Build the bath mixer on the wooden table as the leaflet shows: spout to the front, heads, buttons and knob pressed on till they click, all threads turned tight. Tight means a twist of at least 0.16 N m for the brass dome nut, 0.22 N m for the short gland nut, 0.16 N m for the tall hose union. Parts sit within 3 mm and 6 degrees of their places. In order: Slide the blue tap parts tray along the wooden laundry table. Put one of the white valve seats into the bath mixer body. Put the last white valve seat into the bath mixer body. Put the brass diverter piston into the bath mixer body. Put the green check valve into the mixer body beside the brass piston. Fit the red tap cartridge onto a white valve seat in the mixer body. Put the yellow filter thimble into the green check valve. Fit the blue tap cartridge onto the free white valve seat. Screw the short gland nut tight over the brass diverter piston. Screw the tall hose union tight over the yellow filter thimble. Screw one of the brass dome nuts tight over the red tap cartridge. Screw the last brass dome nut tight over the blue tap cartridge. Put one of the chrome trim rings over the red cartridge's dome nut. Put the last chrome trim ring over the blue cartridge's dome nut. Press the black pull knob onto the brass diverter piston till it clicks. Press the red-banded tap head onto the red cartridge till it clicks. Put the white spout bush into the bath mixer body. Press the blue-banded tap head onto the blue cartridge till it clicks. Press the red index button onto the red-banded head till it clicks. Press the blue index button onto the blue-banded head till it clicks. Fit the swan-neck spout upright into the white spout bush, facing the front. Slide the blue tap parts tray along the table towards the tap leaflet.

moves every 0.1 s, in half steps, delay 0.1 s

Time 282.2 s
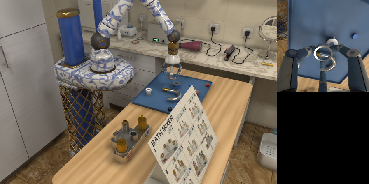C531 R547678594501600500577500436049t500469646i529517646m471516646e493558615

R457486399498498501500e488486453
R457486401e488488453
R455486400500500500500e488490453
R455486400
R455486400
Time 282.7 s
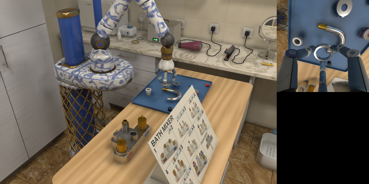C531 R535675567500600500578500437049t500469646i529517646m471516646e489554601

R457486399
R458486400
R457486401
R457486401
R457486399m517492494
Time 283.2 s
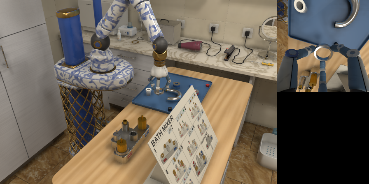C531 R523671540500600501577500437049t500469646i529517646m471516646e487554588

R457486399
R457486401499498498500
R455486400e501518450
R457486401e503524449
R459490402
